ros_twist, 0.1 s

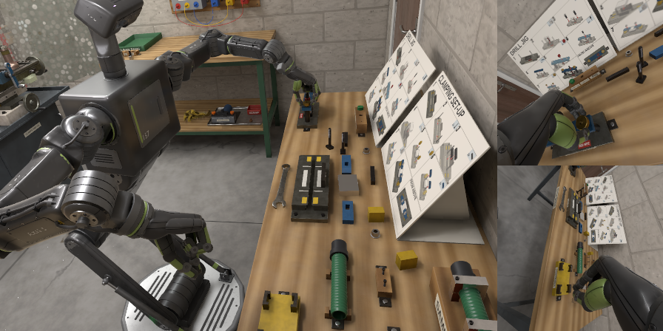R 453 -449 201, 35 -20 -91, 40 91 -4, 0, tips 14 37 123, 19 48 125, 6 44 68, -10 41 60, -22 40 55. L 441 463 97, 0 0 -100, -95 -33 0, 23, tips 15 -29 124, 24 -66 126, 6 -68 125, -10 -40 65, -21 -39 58. Base. Camera 748 -837 703, -34 77 -54, 94 33 -12

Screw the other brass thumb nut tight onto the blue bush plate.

right_twist: {linear: {x: 0.000, y: 0.000, z: 0.000}, angular: {x: 0.00, y: 0.00, z: 0.00}}
right_gripper: {position: 0.000}
right_thumb: {thumb_x: 0.000, thumb_y: 0.000, thumb_z: 0.000}
right_index: {index_x: 0.000, index_y: 0.000, index_z: 0.000}
right_middle: {middle_x: 0.000, middle_y: 0.000, middle_z: 0.000}
right_ring: {ring_x: 0.000, ring_y: 0.000, ring_z: 0.000}
right_little: {little_x: 0.000, little_y: 0.000, little_z: 0.000}
left_twist: {linear: {x: 0.007, y: 0.008, z: -0.003}, angular: {x: 0.04, y: -0.03, z: -1.01}}
left_gripper: {position: 0.007}
left_thumb: {thumb_x: 0.000, thumb_y: 0.000, thumb_z: 0.000}
left_index: {index_x: 0.000, index_y: 0.000, index_z: 0.000}
left_middle: {middle_x: 0.000, middle_y: 0.000, middle_z: 0.000}
left_ring: {ring_x: 0.000, ring_y: 0.000, ring_z: -0.012}
left_little: {little_x: 0.000, little_y: 0.000, little_z: 0.000}
cmd_vel: {linear: {x: 0.000, y: 0.000}, angular: {z: 0.00}}
